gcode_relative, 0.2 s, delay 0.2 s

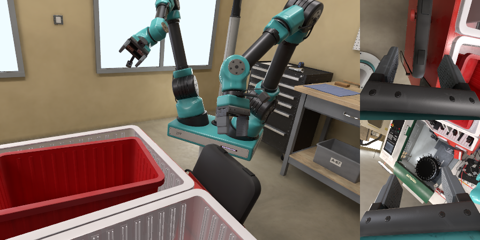R 476 -244 455, 92 29 -25, -38 67 -63, 70. L 593 227 306, 43 25 -87, 81 -52 26, 70. Camera 1297 385 618, -83 -40 -38, -46 88 8

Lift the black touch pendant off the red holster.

T1 G91 G1 X-2.4 Y15.4 Z-0.3 A-11.0 B-3.5 C0.6 S70.0
T2 G91 G1 X0.7 Y0.1 Z-0.4
